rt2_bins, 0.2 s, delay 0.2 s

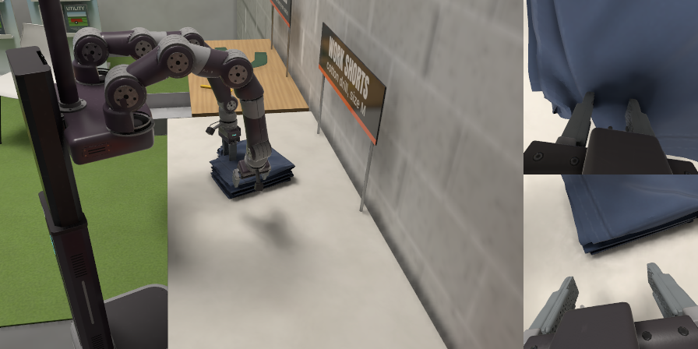R 450 -172 930, 15 53 -84, 99 -15 8, 94. L 508 99 869, 0 -5 -100, -1 -100 5, 44. Base. Camera -233 -1406 1857, 43 72 -54, 87 -50 2

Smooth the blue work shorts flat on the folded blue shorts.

0 128 128 128 128 128 128 0 129 129 128 127 127 127 111 128 128 128
